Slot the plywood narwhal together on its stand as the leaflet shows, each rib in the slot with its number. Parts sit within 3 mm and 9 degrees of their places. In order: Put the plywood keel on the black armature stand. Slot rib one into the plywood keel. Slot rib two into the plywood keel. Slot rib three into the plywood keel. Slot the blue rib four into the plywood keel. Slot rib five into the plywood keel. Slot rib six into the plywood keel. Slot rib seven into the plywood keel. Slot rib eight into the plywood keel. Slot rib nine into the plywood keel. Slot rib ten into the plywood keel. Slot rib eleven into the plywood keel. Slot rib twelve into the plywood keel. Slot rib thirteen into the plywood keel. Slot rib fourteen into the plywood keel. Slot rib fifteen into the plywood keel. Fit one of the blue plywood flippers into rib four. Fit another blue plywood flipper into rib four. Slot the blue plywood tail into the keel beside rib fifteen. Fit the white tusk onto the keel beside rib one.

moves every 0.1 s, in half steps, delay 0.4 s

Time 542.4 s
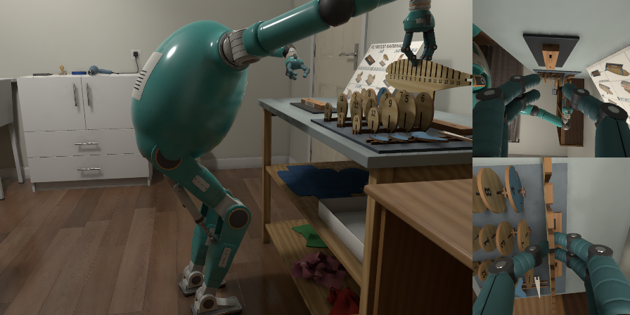C514 R635507574506600500599494514000t500491644i512508646m488508646e567471544 L574524737512547412599500513028t500523645i512478647m488478647e494488779

R475496602
R474496603
R474496603
R473498602e524488557
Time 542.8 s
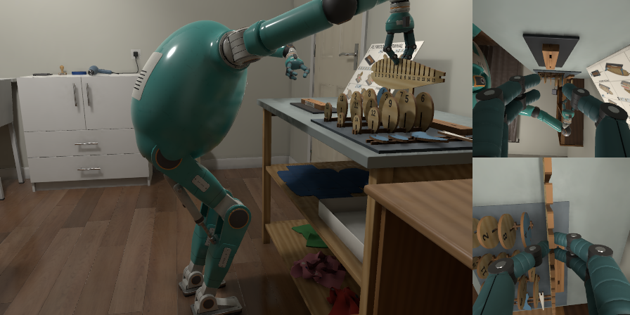C514 R630507594507600501599493514000t500491644i512508646m488508646e570469548 L574524736512547412599500513028t500523645i512478647m488478647e494488779

R470498601
R463498599
R457498598
R452500594
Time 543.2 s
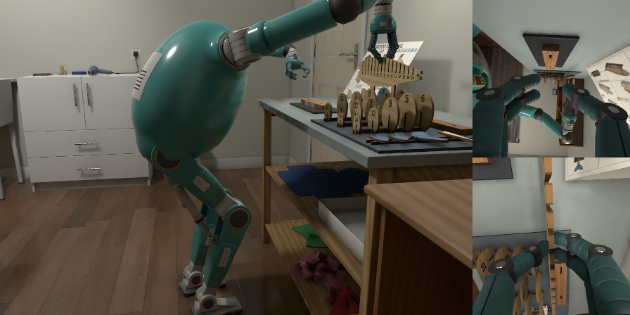C514 R624506619507600501599493514000t500491644i512508646m488508646e578467562 L574524736512547412599500513028t500523645i512478647m488478647e494488779

R447502591e508488556
R441502585e506486555
R436502582e504488556
R431506578e502490558
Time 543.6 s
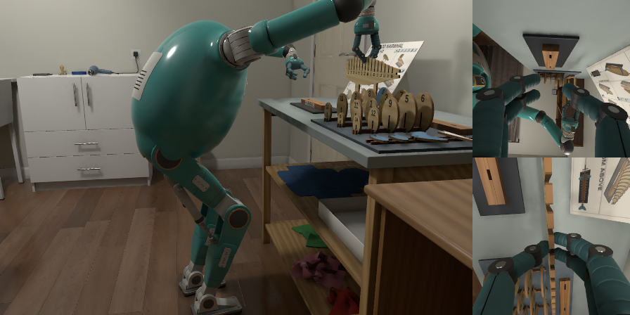C514 R616506640507600501599493514000t500491644i512508646m488508646e582466576 L574524736512547412599500513028t500523645i512478647m488478647e494488779

R427506576
R425506574
R427506573
R430510563
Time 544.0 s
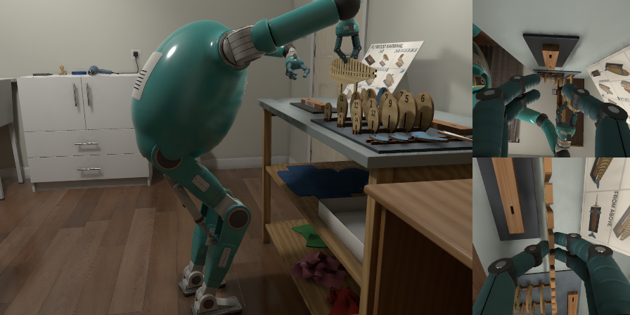C514 R603507659508600501599492514000t500491644i512508646m488508646e583463588 L574524736512547412599500513028t500523645i512478647m488478647e494488779

R436516552
R454518529e494496526
R474516509
R490510500
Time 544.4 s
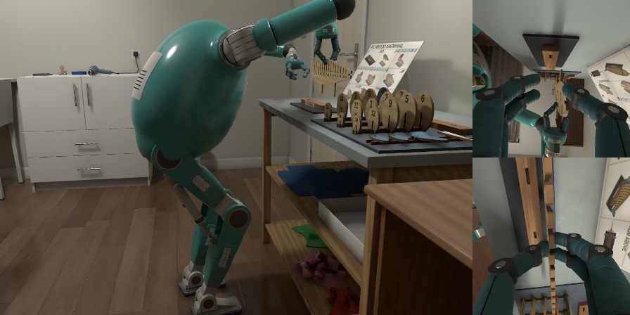C514 R589508673508600501599492514000t500491644i512508646m488508646e582462599 L574524737512547412599500513028t500523645i512478647m488478647e494488779

hold
R500500500
hold
hold
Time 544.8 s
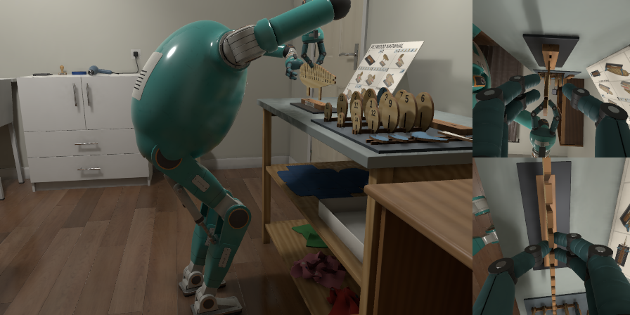C514 R579512680508600501599492514000t500492644i512508646m488508646e582462606 L574524737512547412599500513028t500523645i512478647m488478647e494488779

R503502500
R506506501497500500500
R508508501496500498500
R508508501496498498500
R504506499
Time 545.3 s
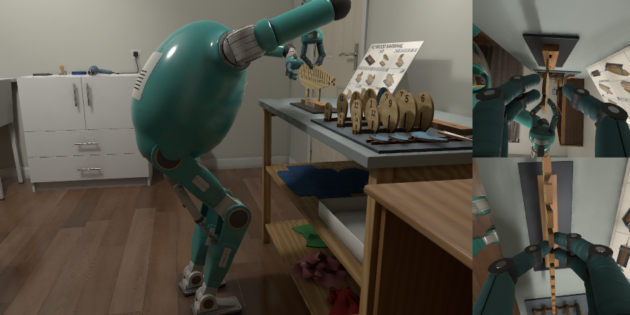C514 R579512680508600501599492514000t500492644i512508646m488508646e582462606 L574524737512547412599500513028t500523645i512478647m488478647e494488779

R502506499
R500506500
R500504500
R500502500
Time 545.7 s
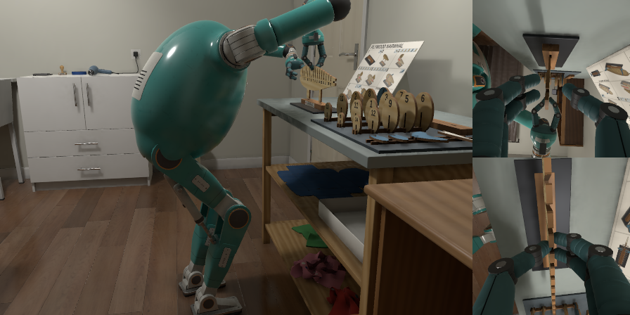C514 R580514680509600499599492515000t500492644i512508646m488508646e582463607 L574524737512547412599500513028t500523645i512478647m488478647e494488779

hold
hold
R498502501500506497500
R498502501501510494500
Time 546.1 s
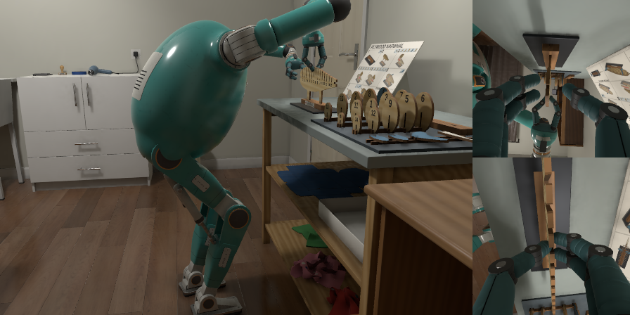C514 R580515680509600499598492515000t500492644i512508646m488508646e582463607 L574524736512547412599500513028t500523645i512478647m488478647e494488779

R498500501500512493500
R500500500501512494500
R500500500502506496500i500485493m500483492
hold
R500498500
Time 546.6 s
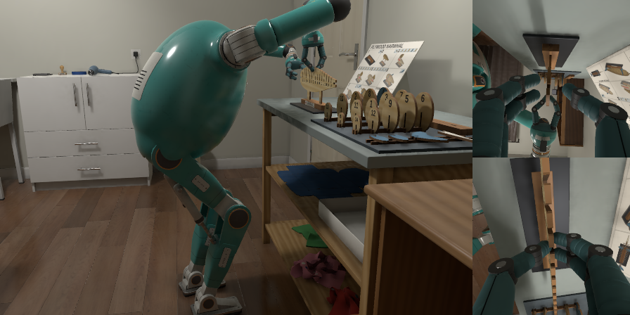C514 R580515680511599498599489511000t500492644i512508646m488509646e581462607 L574524737512547412599500513028t500523645i512478647m488478647e494488779

R500498500500502500500
hold
hold
R500502500500496503500
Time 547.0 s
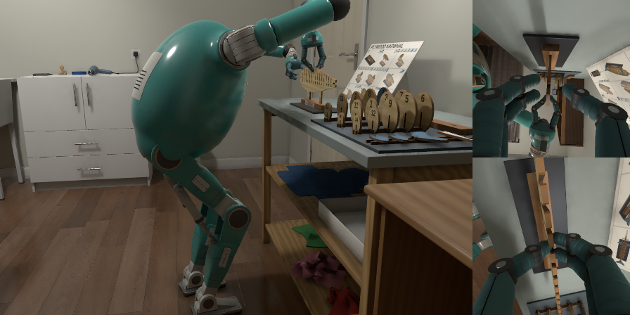C514 R580515680514599499599486507000t500492644i512508646m488509646e581462607 L574524736512547412599500513028t500523645i512478647m488478647e494488779

R500504500499492506500
R502506499499490506500
R502506499499490506500
R501508502
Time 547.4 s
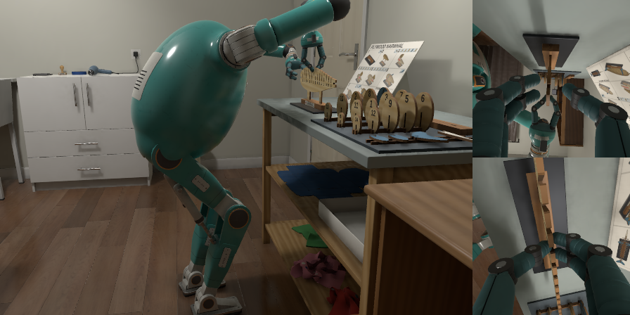C514 R580515680513599498599487508000t500492644i512508646m488509646e581462607 L574524737512547412599500513028t500523645i512478647m488478647e494488779

R501512502500498503500
R498514501
R498514501
R500512500
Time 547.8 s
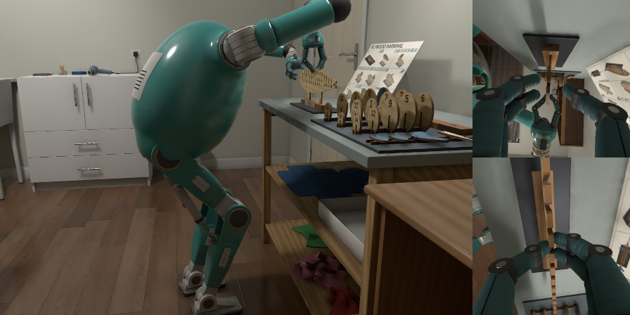C514 R580516680509600499599491514000t500492644i512508646m488508646e582464607 L574524736512547412599500513028t500523645i512478647m488478647e494488779

R500512500
R501512502
R501512502
R498510501
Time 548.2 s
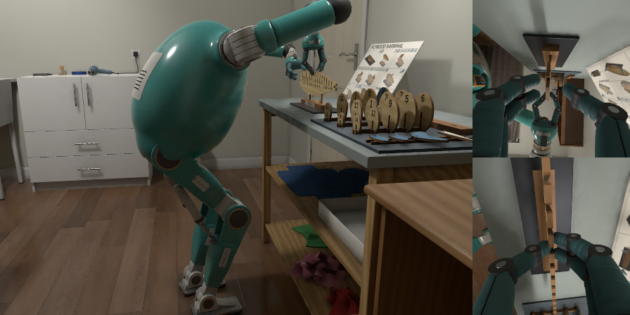C514 R580519680509600499599492514000t500492644i512508646m488508646e583465607 L574524736512547412599500513028t500523645i512478647m488478647e494488779

hold
R500500500
Rt500518491i500484492
hold
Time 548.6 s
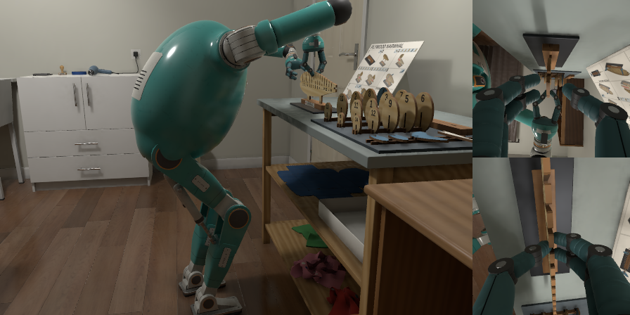C514 R580520680509600499599491514000t500492644i512508646m488508646e583466607 L574524736512547412599500513028t500523645i512478647m488478647e494488779

R500500500
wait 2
R500500500500498500500t500509496i500492497m500492497
Rt500501500i500499500m500499500
Rt500499500i500501500m500502500
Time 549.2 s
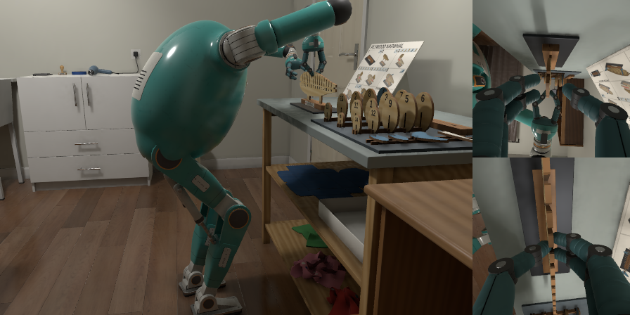C514 R580520680509600498599492514000t500491644i512508646m488508646e583466607 L574524736512547412599500513028t500523645i512478647m488478647e494488779

Rt500497500i500503500m500503500
hold
hold
hold
Rt500499500i500501500m500501500
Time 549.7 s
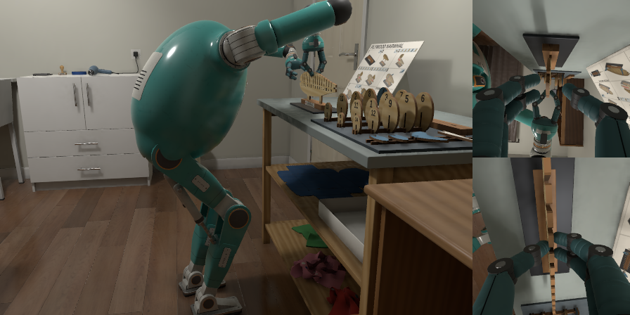C514 R580520680509600499598492515004t500489645i512510647m488510646e583466607 L574524737512547412599500513028t500523645i512478647m488478647e494488779

R500490497t500496500i500504500m500504500 L500504493t500495500i500505500m500505500
R502472496 L496510478499498498500
R504464475t500496500m500504500 L498514467t500495500i500505500m500505500
R507472435i500502500 L501518460t500498500i500502500m500502500
R515486405 L505518462t500493498i500505499m500505499
R518496393e500500391 L504516468t500498499i500502499m500502499
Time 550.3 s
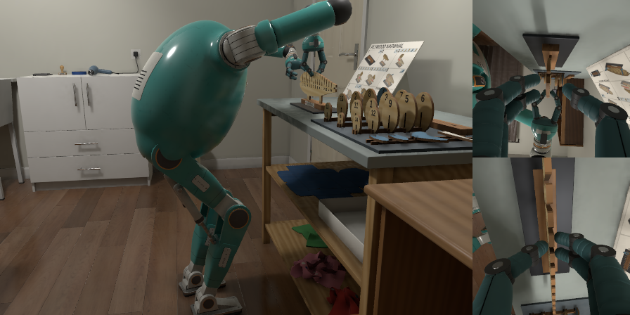C514 R580519680509600498598492515008t500487645i512512646m488512646e583466607 L574524736512547412599500513027t500522645i512479647m488478647e494488779

R517504391e492502387 L502510479t500493497i500506498m500506498
R515506392t500500501 L500506490t500498501i500504500m500504500
R515504392 L500502497i500503501m500503501
R517504394501500502500 Lt500500502i500502501m500502501
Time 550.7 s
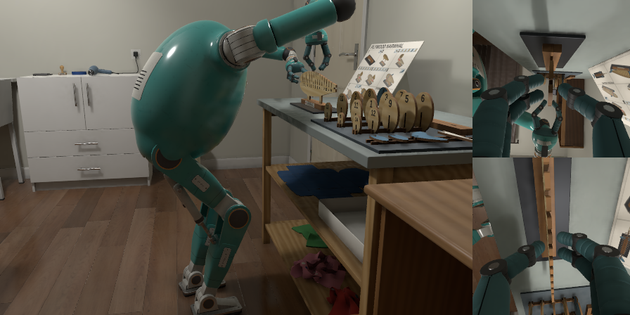C514 R582513665509600499598492515016t500483645i512516646m488516646e583464588 L574528727513546412599499514014t500515645i512484646m488484646e493490779

R517504394 Lt500497501i500503501m500503501
R515506392 Lt500496500i500504500m500504500
R517504391 Lt500495500i500505500m500505500
R518504393 Lt500498499i500502499m500502499
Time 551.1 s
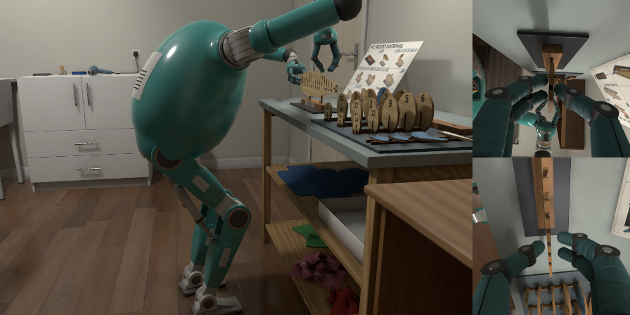C514 R586514641508600499598492515016t500483646i512516646m488516646e578466564 L574529725513546412599500514008t500513645i512488646m488488646e493490779

R517506394 Lt500490495i500508496m500507496
R515504392 Lt500482490i500514493m500513493
R515504392 Lt500478488i500517492m500517492
R515504392 Lt500480489m500516493
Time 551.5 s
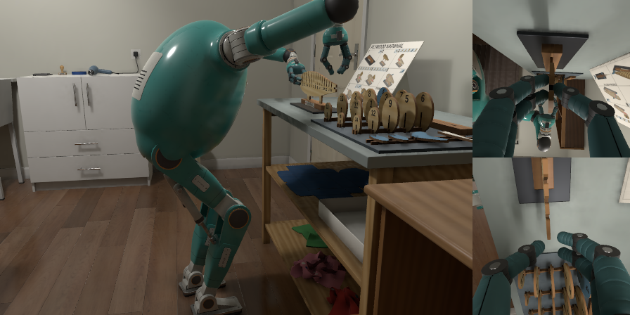C514 R589515618508600500599492515016t500483646i512516646m488516646e566469543 L574529725513546412599499514003t500511646i512490647m488491647e493490779

R517504391
R518504393
R517506394500500500500e436508467
R515506392e443512472
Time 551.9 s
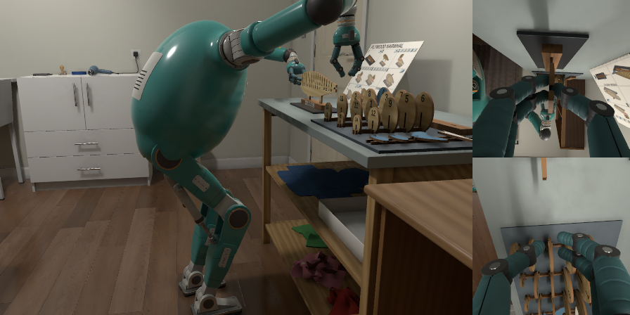C514 R592516597507600500599493515016t500483646i512516646m488516646e554471531 L574529725513546412599500514000t500509645i512491646m488492646e494490779

R516516399
R513534416498500501500
R510542439
R507536465
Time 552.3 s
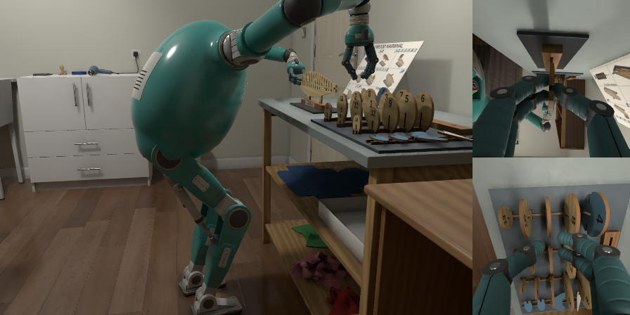C514 R596517571507600501599493515016t500483646i512516646m488516646e535473521 L574529725513546412599500514000t500509645i512491646m488492646e494490779

R502522486
hold
hold
R500500500
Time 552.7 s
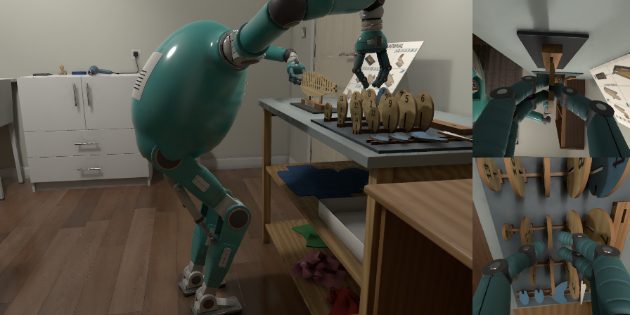C514 R598524554506600501599494515016t500483646i512516646m488516646e529473519 L574529725513546412599500514000t500509645i512492646m488492646e494490779

R500500500
R501508502
R501524504503502500500
R501534504t500502499i500499500m500499500
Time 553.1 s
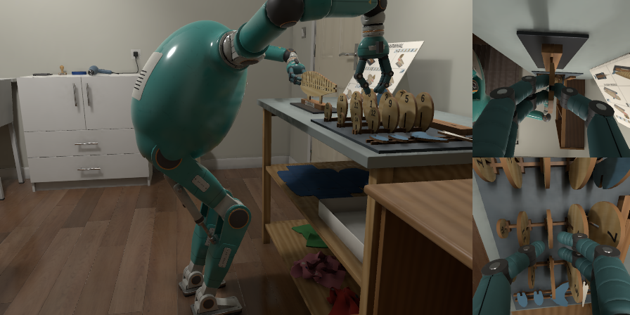C514 R598526553507600501599493515016t500483646i512516646m488516646e528473518 L574529725513546412599500514000t500509645i512492646m488492646e494490779

R500528503t500506498i500496499m500496499
R500518500t500506500i500495500m500495500
R500510500
R500506500t500503501i500496501m500496501
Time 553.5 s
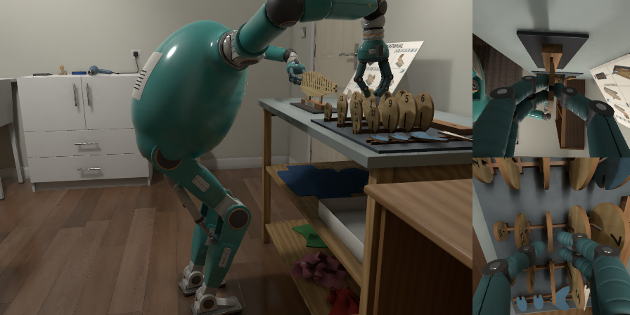C514 R599530554506600502599494514016t500483646i512516646m488516646e528473519 L574529725513546412599500514000t500509645i512492646m488492646e494490779

Rt500504500i500496500m500496500
Rt500505500i500495500m500495500
Rt500501499i500498499m500499499
Rt500509496i500493497m500493497
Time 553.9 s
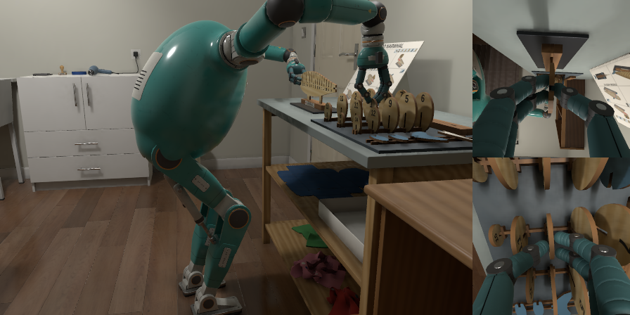C514 R599533554506600502599494514006t500489645i512512646m488512646e529473519 L574529725513546412599500514000t500509645i512492646m488492646e494490779

R500490500t500517491i500487494m500487494
R500472500t500522488i500483492m500483492
R500446503500494500500e502506499
R498418504499484498500i500483492m500483492e508506501
R498400507500476500500
